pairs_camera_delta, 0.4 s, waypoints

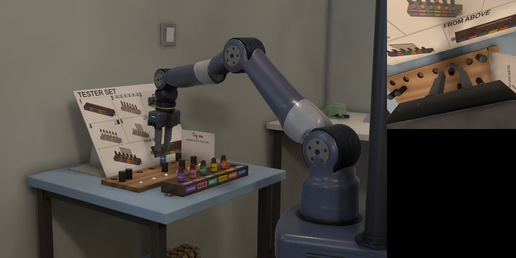R -103 57 1850, -8 97 22, 62 -13 78, 34. Base. Camera 1240, 0 -99 -16

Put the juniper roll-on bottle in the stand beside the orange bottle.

position x=+0 y=+28 z=+4 | base forward=+0 left=+0 turn_left=+0.0
